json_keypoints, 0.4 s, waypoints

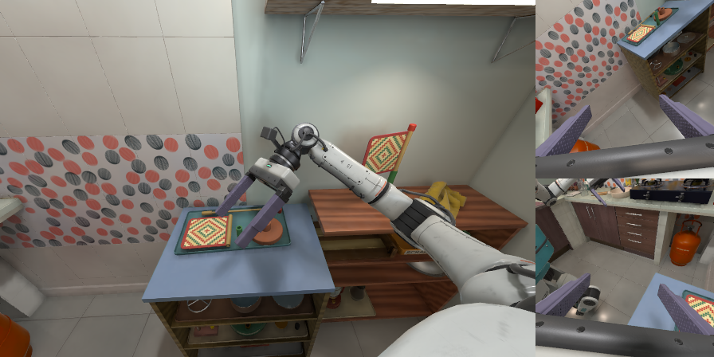R 449 -144 914, -10 83 -56, 97 -4 -22, 128. L 357 485 901, 62 -54 -57, -78 -54 -33, 128. Head -32 33. Camera 145 -48 1231, 71 -45 -54, -53 -85 0
{"right": {"points": [460.8, -243.4, 980.7, 377.3, -141.5, 930.6, 521.4, -147.2, 897.3]}, "left": {"points": [282.8, 549.8, 969.1, 299.8, 445.1, 876.1, 414.5, 524.5, 925.5]}, "head": [-0.564, 0.571]}

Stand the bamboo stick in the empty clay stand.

{"right": {"points": [468.8, -246.0, 975.3, 408.0, -141.8, 922.7, 511.0, -152.9, 892.3]}, "left": {"points": [282.7, 549.6, 969.1, 299.8, 445.0, 876.1, 414.4, 524.6, 925.5]}, "head": [-0.565, 0.571]}
